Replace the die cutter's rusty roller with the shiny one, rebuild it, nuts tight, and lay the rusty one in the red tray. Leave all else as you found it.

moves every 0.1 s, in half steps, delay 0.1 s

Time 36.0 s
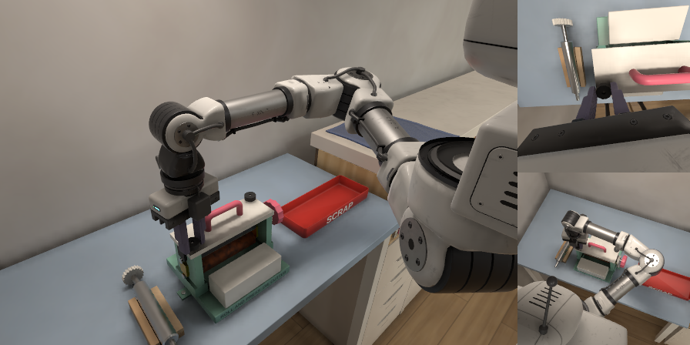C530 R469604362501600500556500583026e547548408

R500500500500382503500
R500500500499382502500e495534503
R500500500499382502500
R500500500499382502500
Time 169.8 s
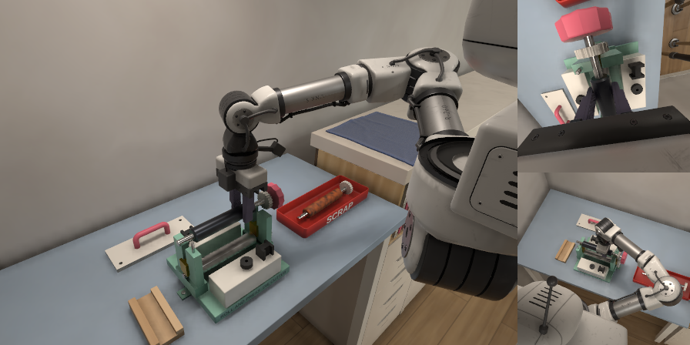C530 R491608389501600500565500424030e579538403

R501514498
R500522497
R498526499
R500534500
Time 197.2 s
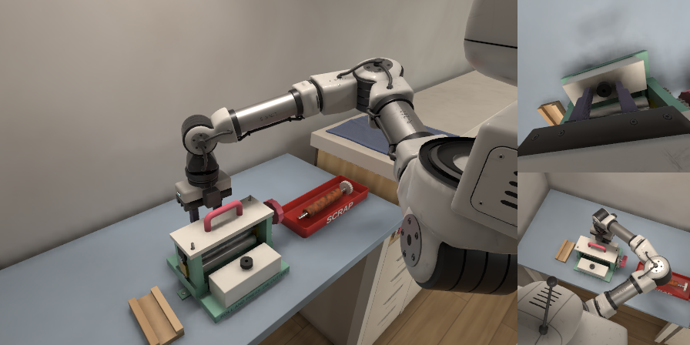C530 R471622395500600500582500557042e558543408

hold
R500500500500500500460
R500500500500500500460
R500500500500500500460
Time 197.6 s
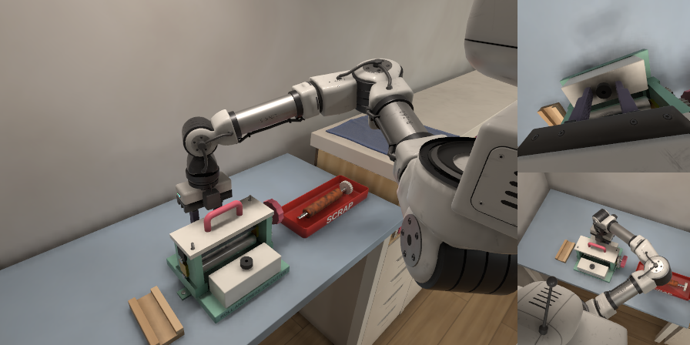C530 R471622395500600500583500555040e558543408

R500500500500500500468
hold
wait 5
R500476500500498500500
R500448500500496500500
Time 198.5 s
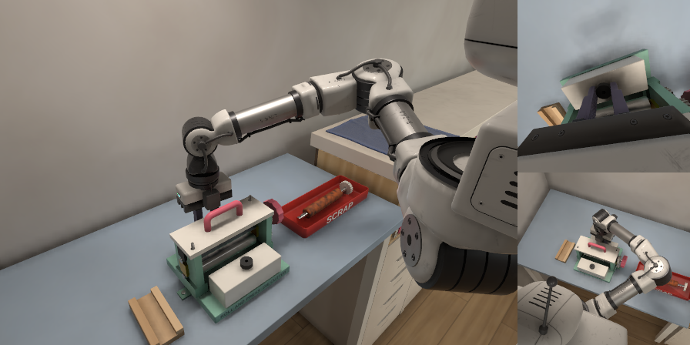C530 R471622395500600500583500555025e558543408

R503424503500486500500
R506414502500470500500
R512424504500444500500
R519446505500420500500e523506500
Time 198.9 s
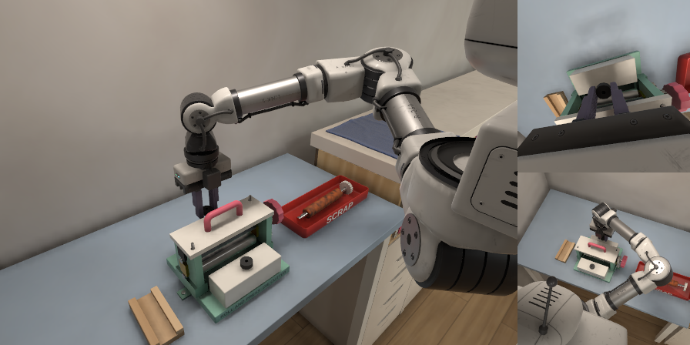C530 R471608395500600500576500565025e560537406

R521468506500404500500
R522482505500396500500
R522488505501394498500
R523488506501394498500
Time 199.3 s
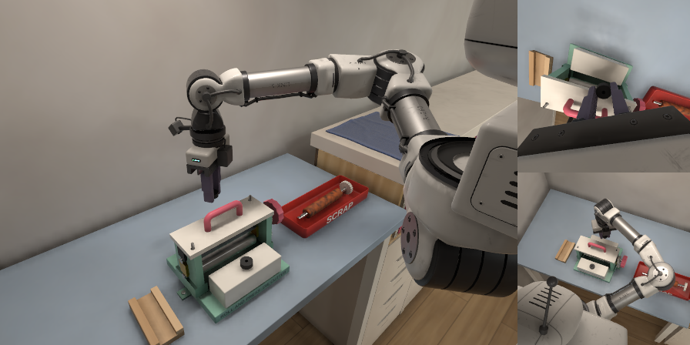C530 R476600396500600500520500598025e565540406

R523488506500394500500
R523488506500394500500
R523488506500394500500
R522488505500394500500
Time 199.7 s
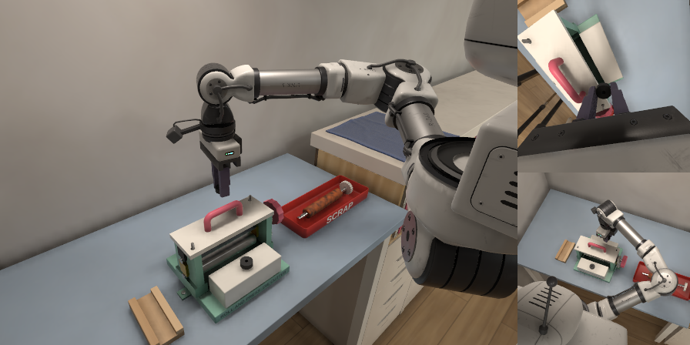C530 R481597397500600500445500584025e570544407

R523490506500394500500
R523488506500392500500
R523488506500394500500
R522488505500394500500e522496495
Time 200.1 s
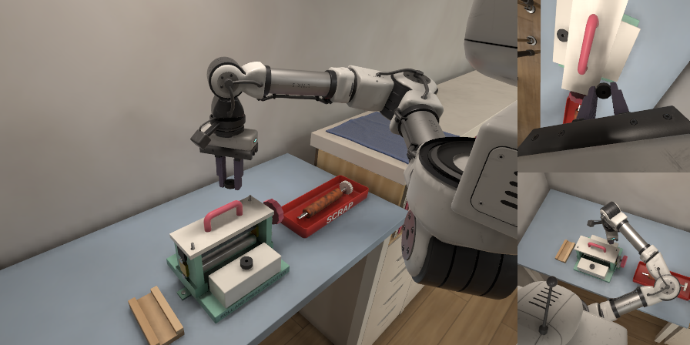C530 R486594398500600500402500521025e574549407

R522488505502394501500e523492493
R523486506503394500500e522498495
R523488506501394498500e522486492
R522490505498398499500e522488492
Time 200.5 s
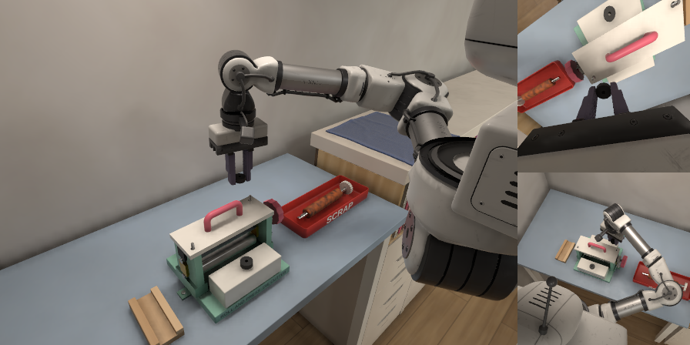C530 R491592400500600501416500446025e579550406

R519490505500410500500e515508497
R515496504500428500500
R510512503501452498500
R504526501500474500500
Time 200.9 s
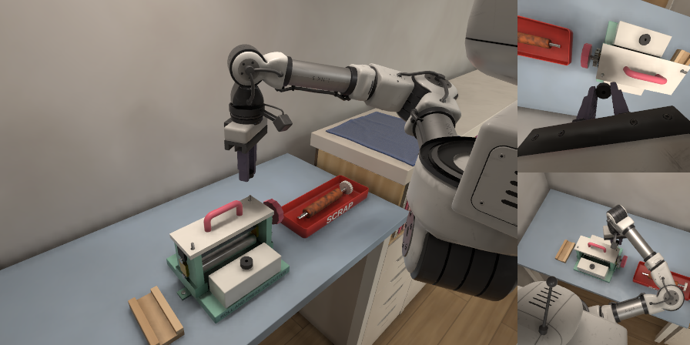C530 R495590401500600500466500406025e583550406

R503522500500490500500
R500512500
R500504500
hold
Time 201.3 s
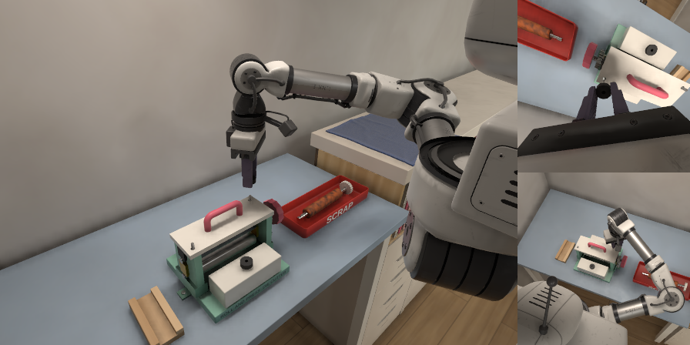C530 R495594401500600500478501403025e584553406

hold
hold
hold
R500516500
R500530500500498500500
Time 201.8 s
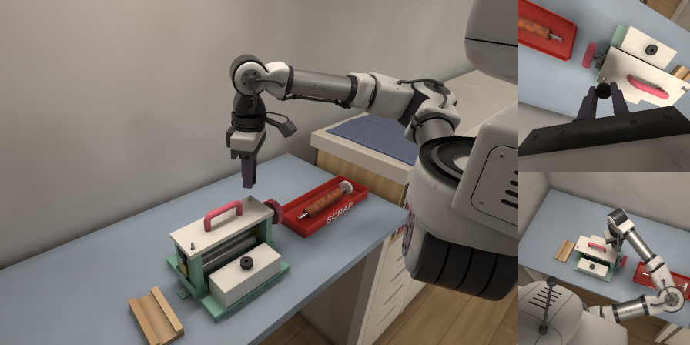C530 R495594401500600501477501403025e584553406

R501534498
R501528498
R501522498
R500520500
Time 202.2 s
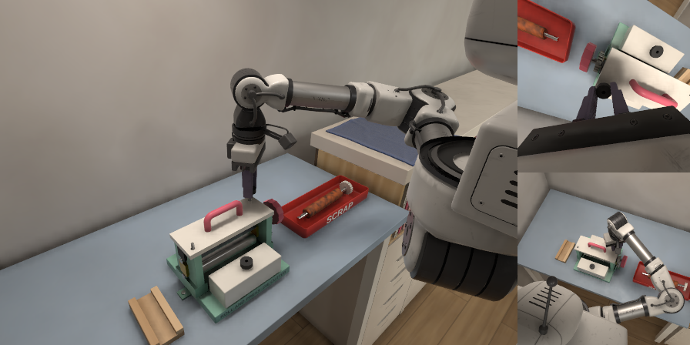C530 R496601401501600500478500402025e584557406

R500518500
R500516500
R500510500
hold
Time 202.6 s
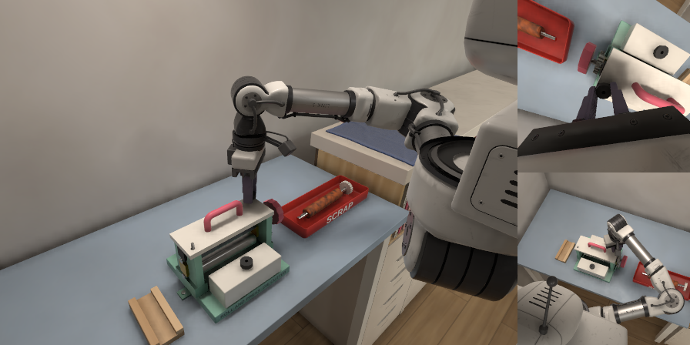C530 R496604401500600501478501402025e585558406

hold
R500506500497548500500
R500506500497596500500
R500506500498618499500
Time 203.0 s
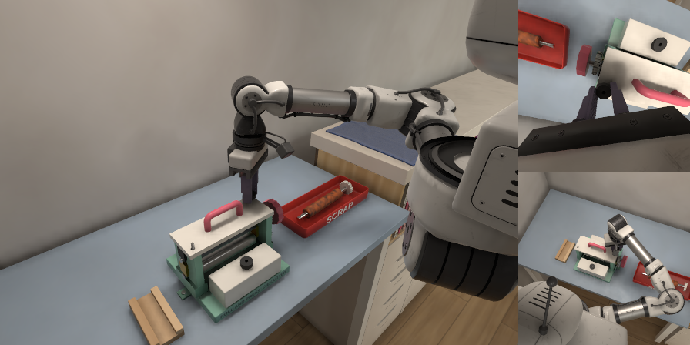C530 R496604401500600501457501410025e585558406

R500504500498620499500
R500504500500620500500
R500506500500618500500
R500506500499618502500
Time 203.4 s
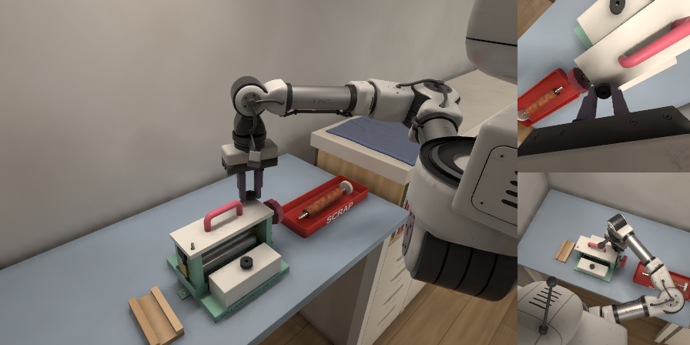C530 R496604401501600501403501474025e585553405

R500504500499620502500
R500504500500620500500
R500504500500620500500
R500504500499620502500
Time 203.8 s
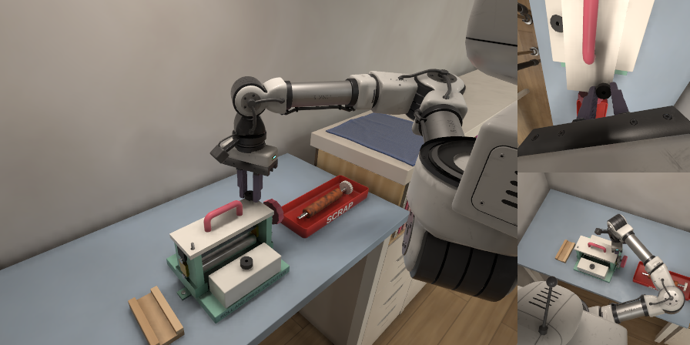C530 R496604401501600501418500557024e585548404

R501504498499618502500
R501504498500618500500
R501504498500620500500
R501504498500620500500
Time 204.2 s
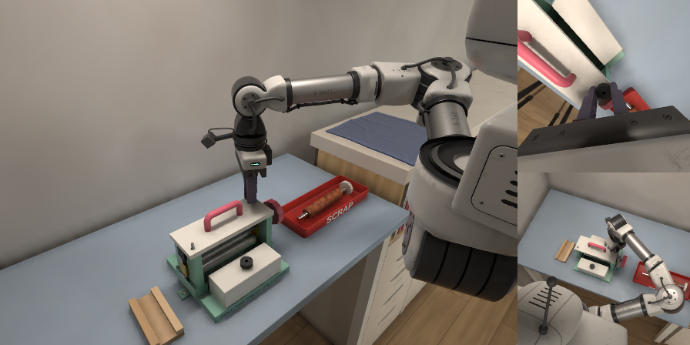C530 R496604401501600501490499599024e585542403

R503504500498620499500
R501504498498620499500e501496498
R501504498500618500500e502506501
R501504498498618499500e502504501
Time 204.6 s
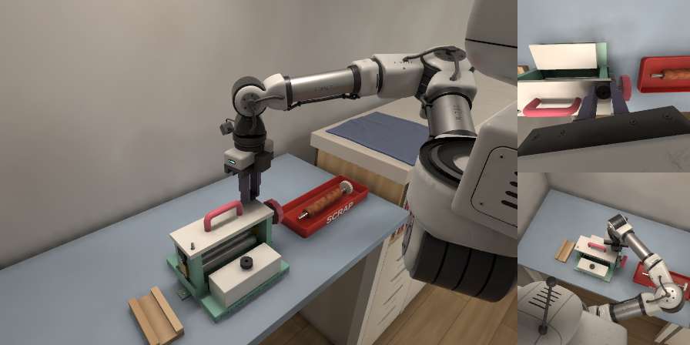C530 R496604401500600501569499572024e585537401

R501504498498620499500e502504501
R501504498500620500500
R501504498497620500500e502506501
R501504498497620500500e503508503
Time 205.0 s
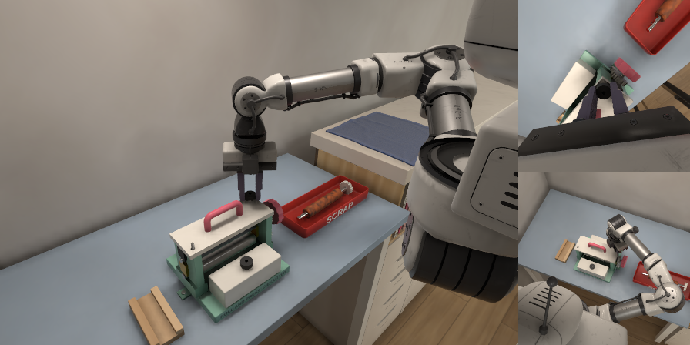C530 R495604401501600501600500494024e585536401

R500504500500618500500
R501504498500618500500
R500504500500612500510
R501504498500572500500e499484494
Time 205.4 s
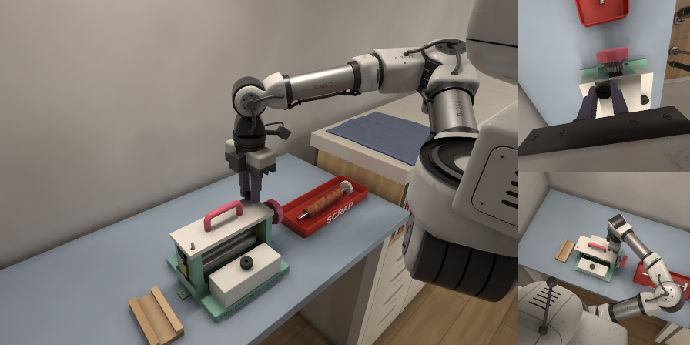C530 R495604401500600501561500421024e585533400

R501504498499528502500
hold
hold
hold
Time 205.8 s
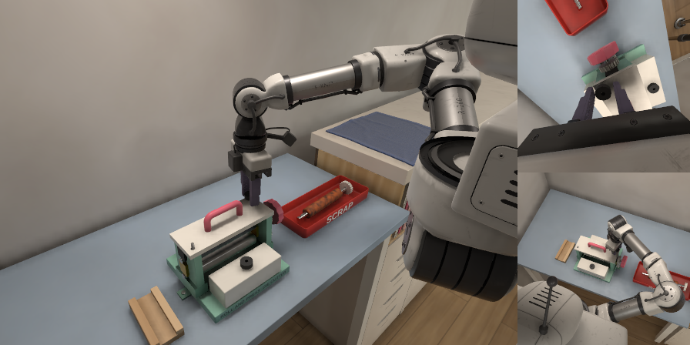C530 R496605400500600500543500410034e585532399

R499500502501452498500
R499500502501404498500
R500498500500382500500
R500498500500382500500
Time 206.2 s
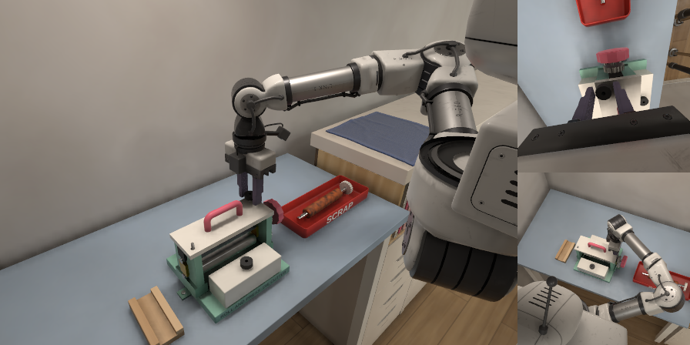C530 R495605401501600500577500437034e585534401

R502498501500382500500
R500498500500382500500e504540511
R500500500500380500500
R500502500500380500500
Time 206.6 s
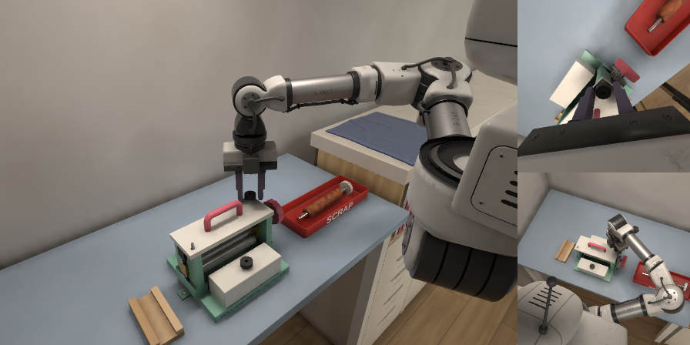C530 R496604401501600500598499519034e586542403

R500500500500382500500
R500500500500382500500
R498500499502382501500
R498500499500380500500
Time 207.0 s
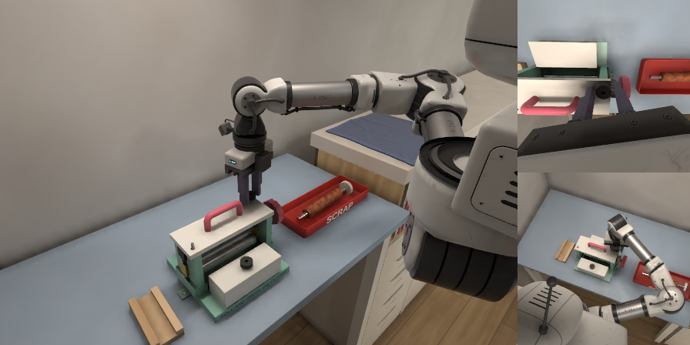C530 R496604401501600500549499587034e585548404

R500500500500380500500
R500500500500382500500e498534506
R500500500500382500500
R500500500500382500500
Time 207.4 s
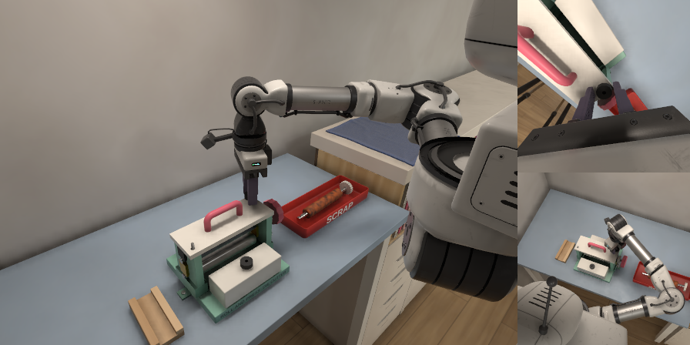C530 R496604401501600500464500593034e585554405

R500500500500382500500
R500500500500380500500
R500500500500380500500
R500502500500382500500
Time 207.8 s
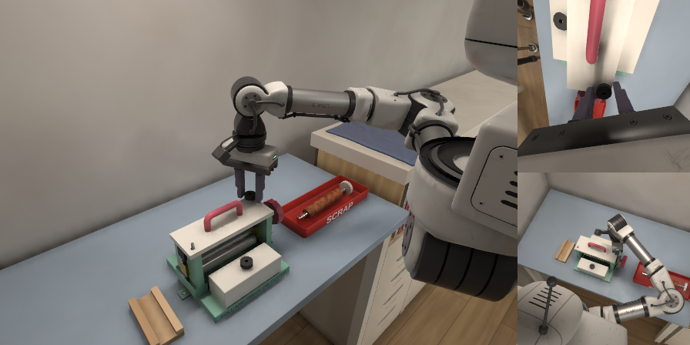C530 R496604401501600500405500532034e585558406

R500502500500382500500e503496500
R500500500500382500500e501486498
R500498500500382500500
R500500500500388500466
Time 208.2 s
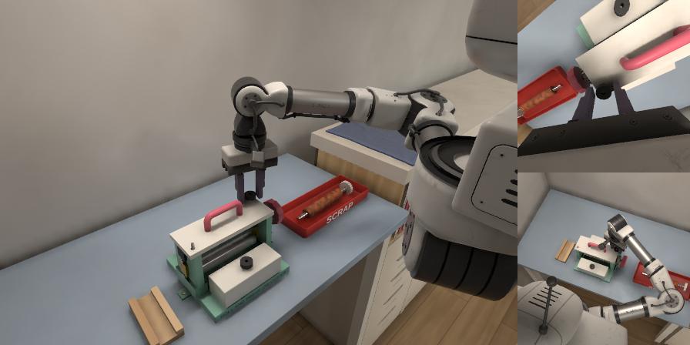C530 R496604401501600500414501449034e585559406

R500500500500428500500
R500500500
hold
hold
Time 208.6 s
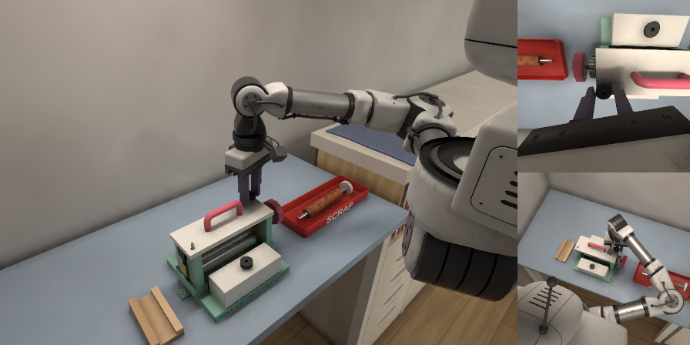C530 R496604401501600500443501418026e584560406

hold
R500500500500508500500
R500500500500548500500
R500500500500592500500
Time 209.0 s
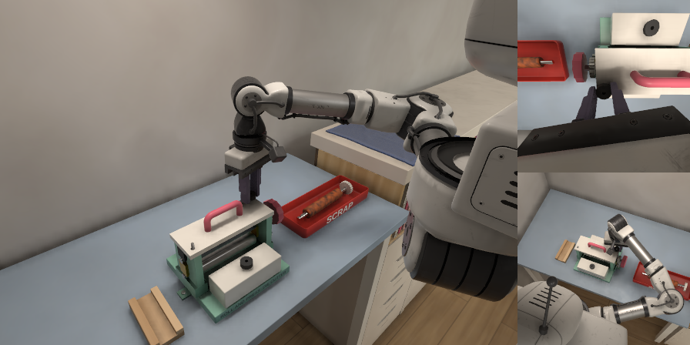C530 R496604401501600500438501422026e584560406

R500500500500614500500
R500500500500618500500
R500500500500620500500
R500500500500620500500
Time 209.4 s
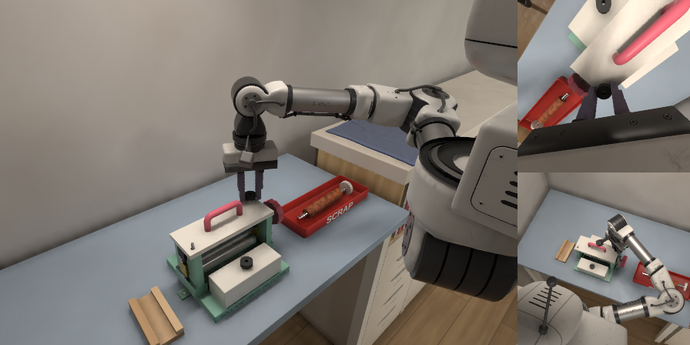C530 R496604401500600500400501492026e585556406

R500500500500618500500
R500500500500618500500
R500500500500618500500
R500500500500620500500
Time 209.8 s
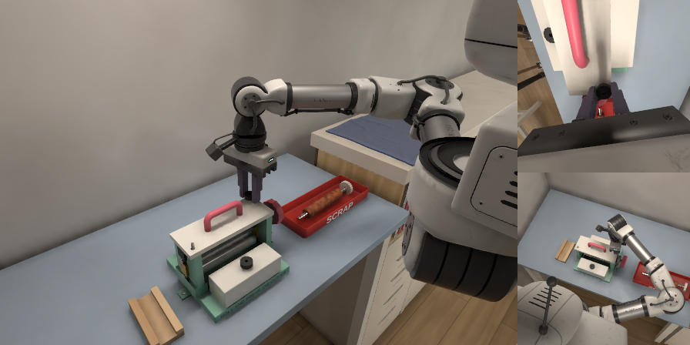C530 R496604401500600501430500571026e585551405

R500500500500620500500
R503500500500618500500
R503500500500618500500
R501500498498618499500
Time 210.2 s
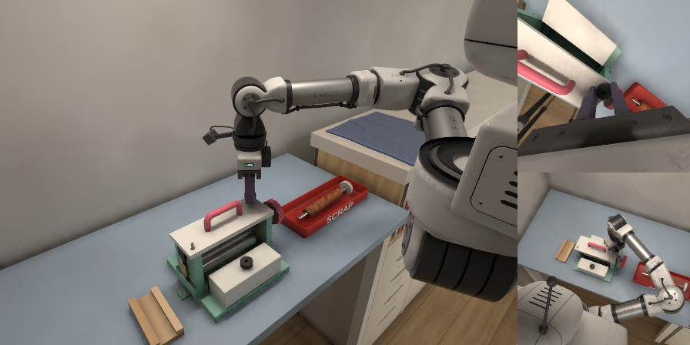C530 R495604401500600501509499600026e585545404

R501500498498620499500
R501500498500620500500
R501502498499618502500
R501502498499618502500e501500498
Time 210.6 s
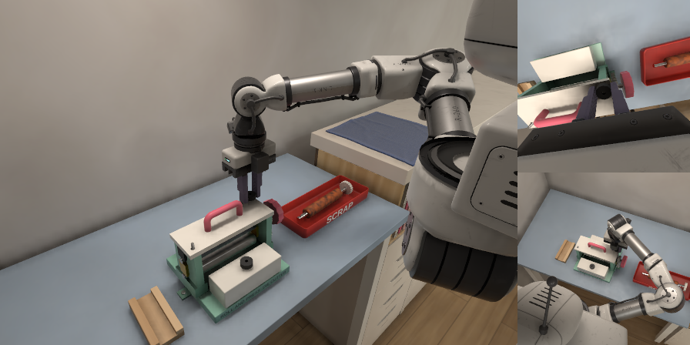C530 R495604401501600501583499556026e585538402

R501502498499618502500e502508501
R501502498499618502500e504498498
R501500498499620502500e502508501
R501500498499620502500
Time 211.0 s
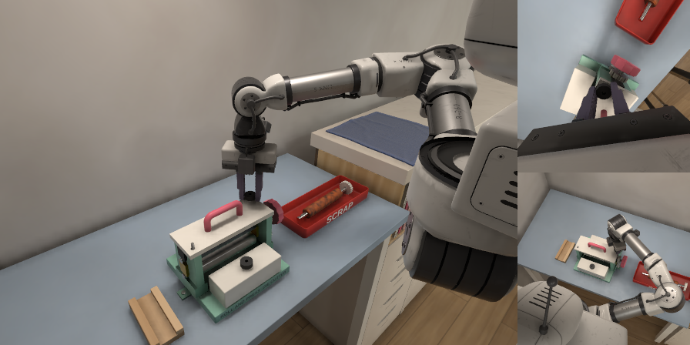C530 R496604401501600501596500473026e585536401

R501500498499618502500
R501500498500610500510e496470489
R500500500500570500508
R500500500500528500500
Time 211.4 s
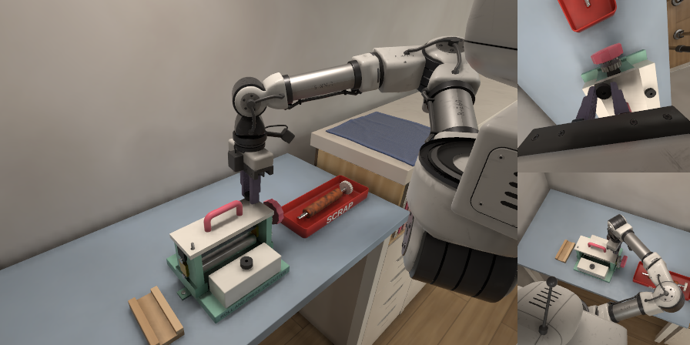C530 R496605401500600501547500412027e585533400

hold
hold
hold
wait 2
R500500500500450500500
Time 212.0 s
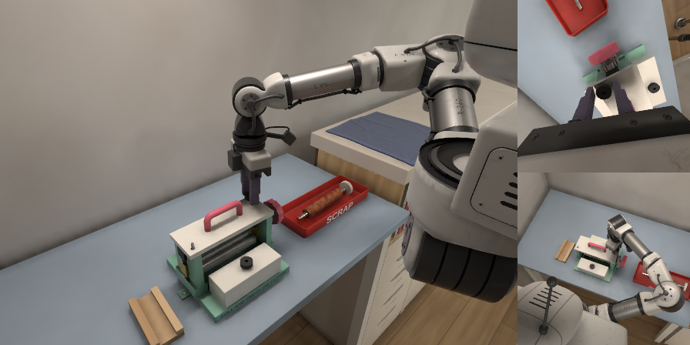C530 R496604401500600501542500409034e585532399

R500500500500402500500
R500502500500382500500
R500500500500382500500
R500500500500382500500
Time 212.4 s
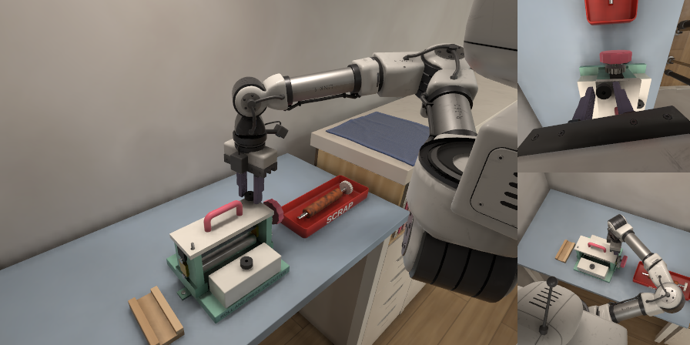C530 R496605401500600500584500446034e585537401

R500500500500382500500e501538511
R500500500500382500500
R498500499500380500500
R498500499500380500500
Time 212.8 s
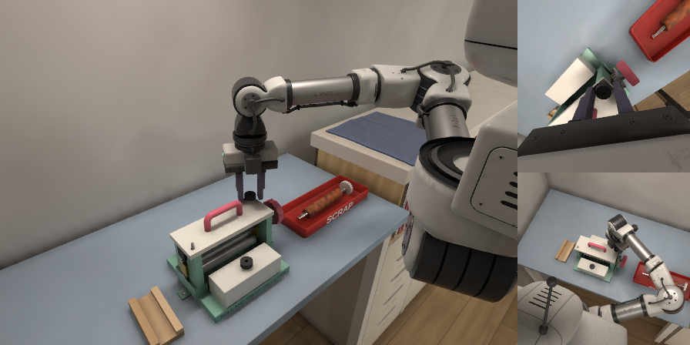C530 R496604401501600500596500529034e586544403

R500502500502382501500
R500500500502382501500
R501500498500382500500e498530506
R500500500500382500500
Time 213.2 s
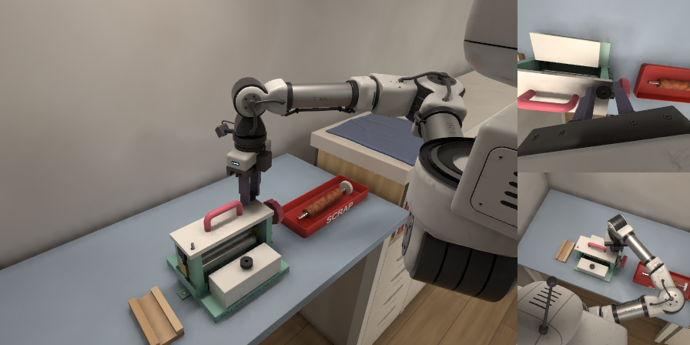C530 R496605401500600500539499592034e586550405

R500500500500380500500
R500500500500380500500
R500500500500382500500
R499500502500382500500
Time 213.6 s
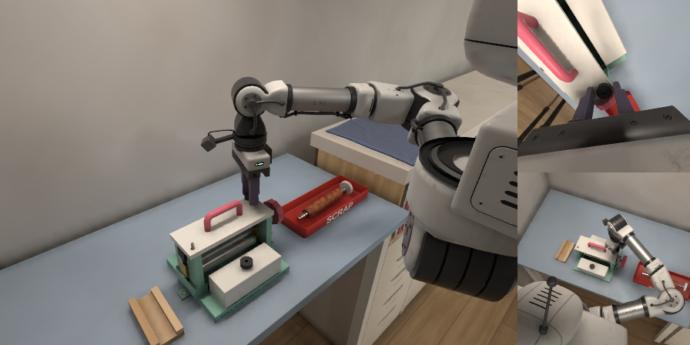C530 R496605401501600500454500589034e585555406

R500500500500382500500
R500500500502382501500e496524502
R500500500502380501500
R500500500500380500500e501488498
